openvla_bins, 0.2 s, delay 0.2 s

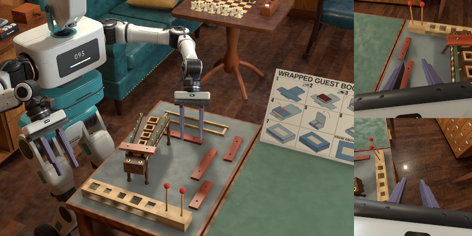R -332 150 1455, 44 90 8, -71 40 -58, 42. L 51 71 1748, -3 100 -7, -100 -2 4, 54. Base. Camera 1196, -1 -82 -57

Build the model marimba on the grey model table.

128 128 128 128 128 128 83 143 142 144 130 150 143 107 128 128 128
